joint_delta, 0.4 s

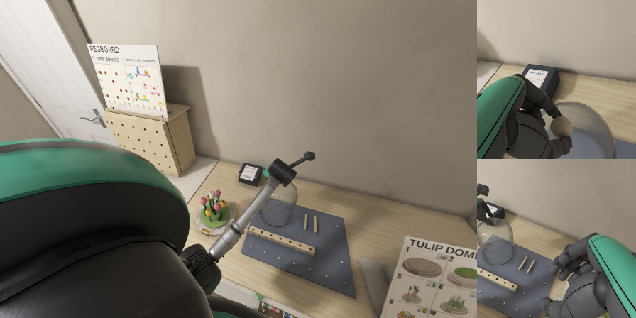R joints 54 65 -34 118 -87 74 -151, 421 -161 480, -18 38 -91, 91 42 -1, 30, tips 15 24 125, 21 69 126, 4 70 125, -12 70 122, -28 72 109. L joints 10 -1 -4 107 156 80 -111, 529 233 237, 36 -21 -91, -50 -86 0, 11, tips 15 -28 124, 16 -63 126, 6 -44 70, -10 -40 62, -21 -39 56. Torso joints 424. Base. Head 42 38. Camera 66 58 716, 58 53 -62, 67 -74 0

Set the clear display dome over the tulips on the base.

R500501500500500500500499t500500500i500500500m500499500l500500500 L507499500509501515493489t503469488i505531486m500500497r500500497l500500497 B500500500
